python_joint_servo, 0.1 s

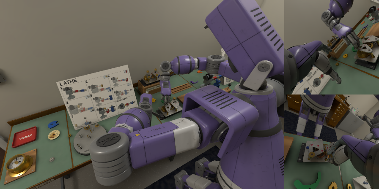R joints 106 8 -92 69 120 -86 -95, 433 65 76, 0 -1 -100, -89 46 -1, 8, tips 14 35 124, 24 58 125, 5 58 125, -10 40 61. L joints 17 97 -23 139 -13 -20 89, 419 215 120, 42 -19 -89, -74 49 -45, 96, tips 15 12 123, 24 -105 124, 6 -106 125, -10 -40 66. Torso joints 444. Base. Camera -74 507 713, 66 -34 -67, -46 -89 0
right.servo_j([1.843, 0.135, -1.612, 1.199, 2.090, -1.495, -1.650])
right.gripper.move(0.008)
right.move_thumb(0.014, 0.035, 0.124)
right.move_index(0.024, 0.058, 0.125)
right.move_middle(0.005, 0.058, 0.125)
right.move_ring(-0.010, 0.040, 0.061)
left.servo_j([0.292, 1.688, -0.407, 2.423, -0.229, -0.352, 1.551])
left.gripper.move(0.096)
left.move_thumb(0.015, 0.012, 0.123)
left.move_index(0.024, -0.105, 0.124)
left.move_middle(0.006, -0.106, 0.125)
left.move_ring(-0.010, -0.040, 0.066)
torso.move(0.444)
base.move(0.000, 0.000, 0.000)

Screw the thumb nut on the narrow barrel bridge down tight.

right.servo_j([1.847, 0.318, -1.629, 1.467, 2.026, -1.149, -1.173])
right.gripper.move(0.000)
right.move_thumb(0.017, 0.049, 0.119)
right.move_index(0.022, 0.050, 0.122)
right.move_middle(0.006, 0.051, 0.122)
right.move_ring(-0.010, 0.040, 0.060)
left.servo_j([0.291, 1.689, -0.407, 2.424, -0.231, -0.353, 1.552])
left.move_index(0.024, -0.106, 0.124)
left.move_middle(0.005, -0.106, 0.125)
